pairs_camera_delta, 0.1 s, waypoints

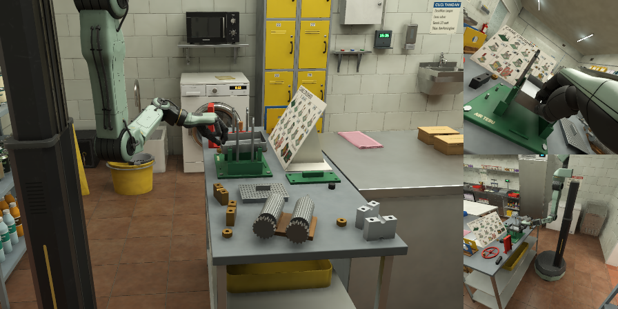R -48 -52 1614, 49 78 38, 86 -49 -12, 0, tips 20 50 148, 31 66 150, 9 67 149, -13 45 71. Base. Camera 1460, 0 -94 -33

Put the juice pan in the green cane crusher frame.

position x=+0 y=+15 z=+5 rotation rx=+1.2 ry=+0.6 rz=-3.0 thumb thumb_x=+5 thumb_y=+31 thumb_z=-15 index index_x=-4 index_y=-17 index_z=-7 middle middle_x=-2 middle_y=-16 middle_z=-9 ring ring_x=+0 ring_y=+0 ring_z=+0 | base forward=+0 left=+0 turn_left=+0.0
